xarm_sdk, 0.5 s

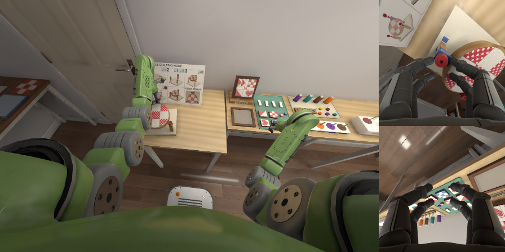R 514 -488 992, 32 -22 -92, 56 83 0, 34, tips 18 -25 146, 18 25 146, -18 25 147, -18 -25 146. L 659 300 1024, -3 5 -100, -79 -61 0, 30, tips 18 23 147, 18 -23 147, -18 -23 146, -18 23 146. Base. Camera 103 6 1663, 51 5 -86, 10 -99 0
right.set_servo_cartesian([513.8, -488.4, 992.4, -180.0, 23.2, 145.8])
right.set_gripper_position(229)
right.move_thumb(18.1, -25.3, 146.2)
right.move_index(18.4, 24.6, 146.0)
right.move_middle(-18.4, 25.2, 146.6)
right.move_ring(-18.4, -24.9, 146.4)
left.set_servo_cartesian([659.5, 299.5, 1024.0, -179.8, 3.4, -52.5])
left.set_gripper_position(205)
left.move_thumb(18.4, 23.1, 146.8)
left.move_index(18.4, -23.2, 146.7)
left.move_middle(-18.4, -23.1, 146.5)
left.move_ring(-18.4, 23.2, 146.4)
base.move(0.0, 0.0, 0.0)

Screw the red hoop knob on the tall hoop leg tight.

right.set_servo_cartesian([513.6, -488.3, 992.6, -180.0, 23.2, 145.8])
right.set_gripper_position(228)
right.move_thumb(18.0, -25.2, 146.2)
right.move_index(18.4, 25.2, 145.9)
right.move_middle(-18.4, 24.6, 146.8)
right.move_ring(-18.4, -24.3, 146.1)
left.set_servo_cartesian([660.0, 300.1, 1023.1, -179.7, -0.1, -52.9])
left.set_gripper_position(128)
left.move_thumb(18.4, 16.6, 146.8)
left.move_index(18.4, -17.0, 146.7)
left.move_middle(-18.4, -17.1, 146.5)
left.move_ring(-18.4, 18.2, 146.4)
base.move(0.2, 0.1, 0.0)
